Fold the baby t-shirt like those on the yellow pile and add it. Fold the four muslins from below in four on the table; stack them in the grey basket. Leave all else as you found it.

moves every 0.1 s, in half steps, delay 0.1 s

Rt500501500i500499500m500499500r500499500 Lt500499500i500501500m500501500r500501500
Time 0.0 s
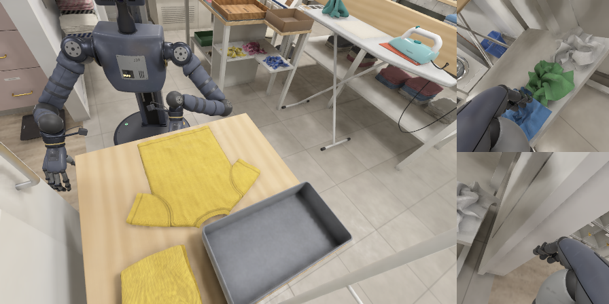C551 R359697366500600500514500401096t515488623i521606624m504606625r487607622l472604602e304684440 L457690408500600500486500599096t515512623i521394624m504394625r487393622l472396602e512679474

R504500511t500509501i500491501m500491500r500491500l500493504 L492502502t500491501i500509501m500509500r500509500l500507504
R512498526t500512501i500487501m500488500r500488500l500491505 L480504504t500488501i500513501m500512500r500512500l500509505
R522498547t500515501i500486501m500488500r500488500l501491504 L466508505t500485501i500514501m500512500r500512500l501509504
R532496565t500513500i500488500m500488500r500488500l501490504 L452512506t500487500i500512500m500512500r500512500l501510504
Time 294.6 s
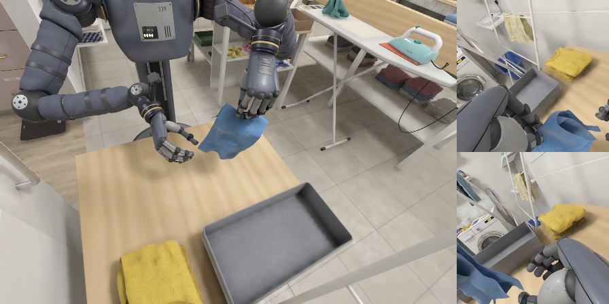C551 R485615347591538482480500402031t515524624i521569625m504570625r487570622l472572609e368612373 L515579349483598498489500599000t515464624i521450626m504451626r487453621l473451609e552574436

R524508497
R516506497
R508502498
hold
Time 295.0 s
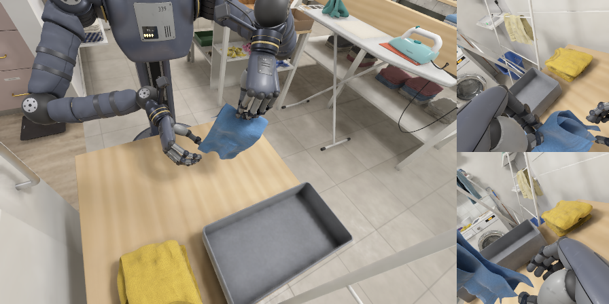C551 R490616346591538482480500402031t515524624i521569625m504570625r487570622l472572609e373614373 L515579349483598498489500599000t515464624i521450626m504451626r487453621l473451609e552574436

hold
Rt500504500i500496500m500495500r500496500l500496500
R500500502i500495500r500495500l500495500
Rt500504500i500495500m500494500r500495500l500495500
Rt500504500i500495500m500494500r500495500l500494500
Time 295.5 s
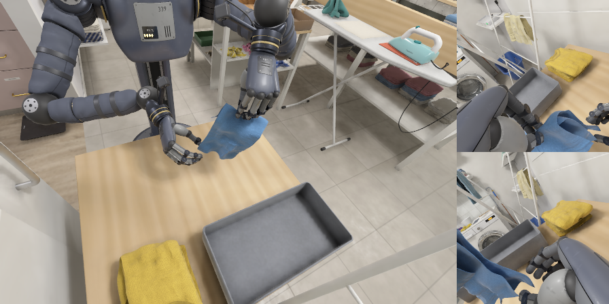C551 R490616346591538482480500402023t515527624i521565625m504565626r487566622l472568609e373614373 L515579349483598498489500599000t515464624i521450626m504451626r487453621l473451609e552574436

Ri500495500m500494500r500495500l500494500
Rt499504500i500494500m500494500r500495500l500494500
Rt499504500i500494500m500494500r500495500l500494500
Rt500504500i500494500m500494500r500495500l500494500
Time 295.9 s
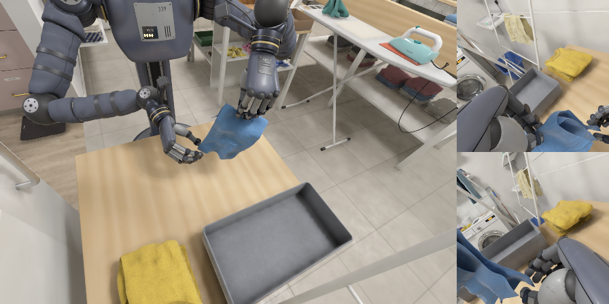C551 R490616346591538482480500402012t515531624i521559626m504558626r487560622l472561610e373614373 L515579349483598498489500599000t515464624i521450626m504451626r487453621l473451609e552574436

Rt500504500i500494500m500494500r500495500l500494500
Rt500504500i500494499r500494500l501495500
Rt500504500m500497499
Rt500505500i500495499m500495499r500494500l500495500
